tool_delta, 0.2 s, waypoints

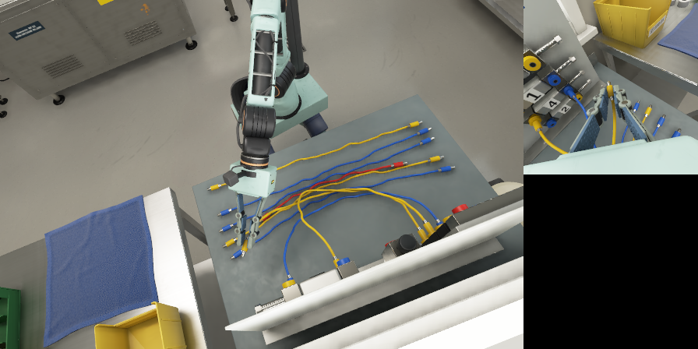R -180 748 208, -23 64 -73, -95 0 30, 13. Camera 934, -17 88 44, 98 19 0

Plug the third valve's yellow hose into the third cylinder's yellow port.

R512486479514499489487
